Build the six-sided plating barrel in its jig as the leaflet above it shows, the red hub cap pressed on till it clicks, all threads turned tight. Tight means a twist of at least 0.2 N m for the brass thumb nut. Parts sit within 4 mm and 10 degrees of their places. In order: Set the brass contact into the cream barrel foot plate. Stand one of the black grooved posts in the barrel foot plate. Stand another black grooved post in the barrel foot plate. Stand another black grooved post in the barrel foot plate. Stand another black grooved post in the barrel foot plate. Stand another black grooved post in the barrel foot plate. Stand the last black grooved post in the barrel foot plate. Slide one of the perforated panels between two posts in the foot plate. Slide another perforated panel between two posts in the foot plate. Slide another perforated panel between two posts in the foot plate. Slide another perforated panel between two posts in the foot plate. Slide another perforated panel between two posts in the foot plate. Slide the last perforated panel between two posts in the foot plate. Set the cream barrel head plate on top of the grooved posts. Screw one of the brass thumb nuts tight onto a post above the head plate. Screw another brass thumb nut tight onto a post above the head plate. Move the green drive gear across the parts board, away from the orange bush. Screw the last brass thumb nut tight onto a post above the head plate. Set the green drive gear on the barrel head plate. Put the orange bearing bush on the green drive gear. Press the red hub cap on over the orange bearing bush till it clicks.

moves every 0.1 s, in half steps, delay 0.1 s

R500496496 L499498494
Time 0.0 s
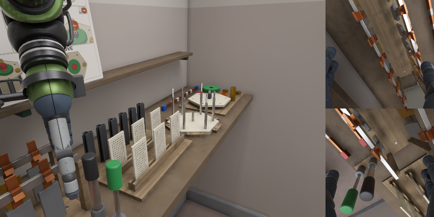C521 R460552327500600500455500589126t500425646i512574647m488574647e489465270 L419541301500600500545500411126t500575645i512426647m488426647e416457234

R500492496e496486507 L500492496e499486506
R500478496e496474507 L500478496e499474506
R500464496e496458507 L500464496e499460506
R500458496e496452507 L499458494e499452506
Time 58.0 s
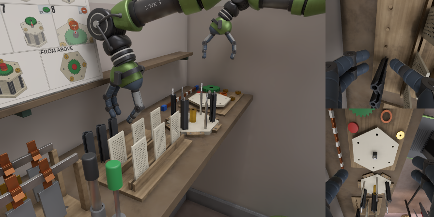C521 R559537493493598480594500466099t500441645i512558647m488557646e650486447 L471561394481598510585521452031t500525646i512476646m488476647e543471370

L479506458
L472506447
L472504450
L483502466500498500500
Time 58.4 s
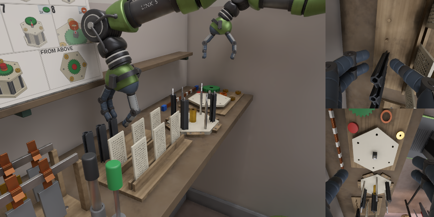C521 R559537493493598480594500466099t500441645i512558647m488557646e650486447 L468562389481598511585522452031t500525646i512476646m488476647e540469369

hold
hold
hold
hold
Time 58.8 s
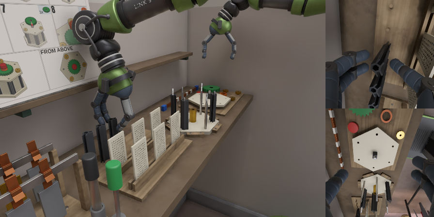C521 R559537493493598480594500466099t500441645i512558647m488557646e650486447 L466563385481598511585522452031t500525646i512476646m488476647e538468367

L503498499
Lt500494500i500504501m500505500
hold
Lt500494500i500504500m500505500
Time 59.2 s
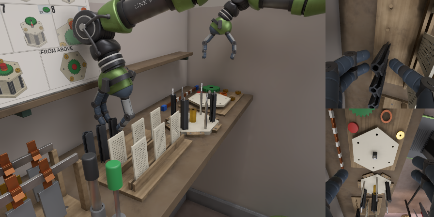C521 R559537493493598480594500466099t500441645i512558647m488557646e650486447 L466563385481598511585522452027t500522646i512477647m488478647e538468367

Lt500494500i500506500m500505500
Lt500494500i500506500m500505500
Lt500494500i500505500m500505500
Lt500494500i500506500m500505500
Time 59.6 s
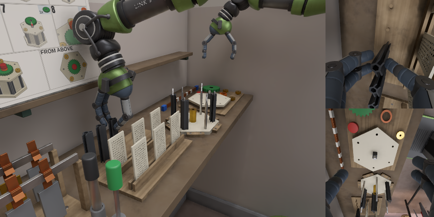C521 R559537493493598480594500466099t500441645i512558647m488557646e650486447 L466563385481598511585522452012t500514646i512484647m488485647e538468367

Lt500494500i500506500m500505500
Lt500494500i500506500m500505500
Lt500500499i500506500m500506500
Li500507499m500506499
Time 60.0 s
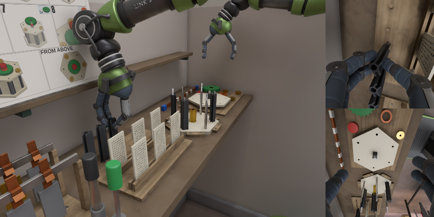C521 R559537493493598480594500466099t500441645i512558647m488557646e650486447 L466563385481598511585522452005t500511647i512488648m488488647e538468367

Li500508499m500507499
Lt500496499i500503499m500503499
Lt500492497i500505497m500504498
Lt500489496i500507496m500506497
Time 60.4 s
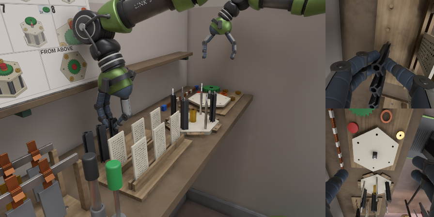C521 R559537493493598480594500466099t500441645i512558647m488557646e650486447 L466563385481598511585522452005t500513646i512491648m488491647e538468367

Lt500488495i500508496m500507496
L503492499t500489496m500507497
L503482499
L503472499t500490496
L503466499
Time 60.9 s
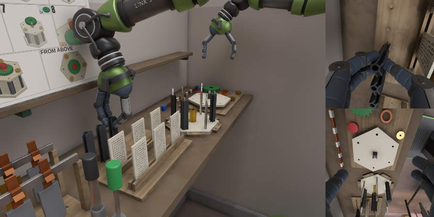C521 R559537493493598480594500466099t500441645i512558647m488557646e650486447 L466562385481598511585522452003t500511646i512491647m488491647e538468367

L502468501
L503474499
L506482499
L511486493
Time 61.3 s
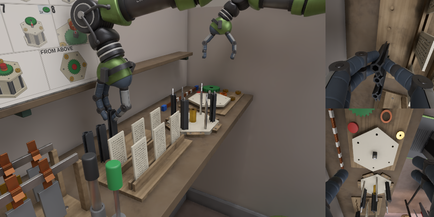C521 R559537493493598480594500466099t500441645i512558647m488557646e650486447 L466557385481598511585522452003t500511646i512491647m488491647e541470366

L516480489
L519466488
L518450490
L513440494502498501500
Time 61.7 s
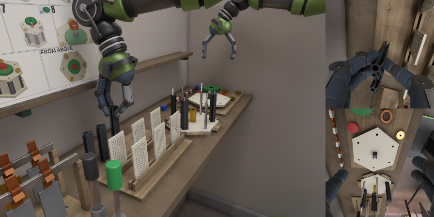C521 R559537493493598480594500466099t500441645i512558647m488557646e650486447 L469551383481598511585522452003t500511646i512491647m488491647e546474365

L515434502505478510500
L528432512512444526500
L547434522516412531500
L570440534521392523500
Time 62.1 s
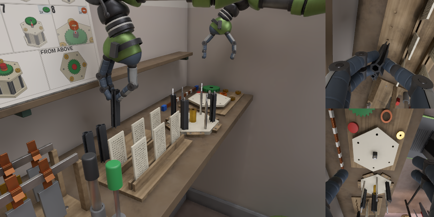C521 R559538493493598480594500466099t500441645i512558647m488557646e650486448 L471542384470595510590532470003t500511646i512491647m488491647e553477363

L589448546520382505500
L604456556518380486500
L616462563511384471500
L622466569502390466500
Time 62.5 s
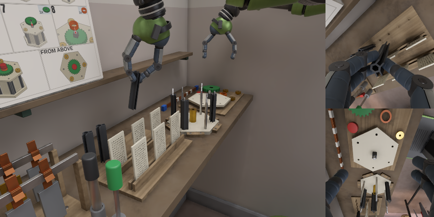C521 R560537493493598480594500466099t500441645i512558647m488557646e650486448 L486532392465594496586534538003t500511646i512491647m488491647e570483360

L625468571499392471500
L630468571500390481500
L632468568501386491500
L635470567502384497500
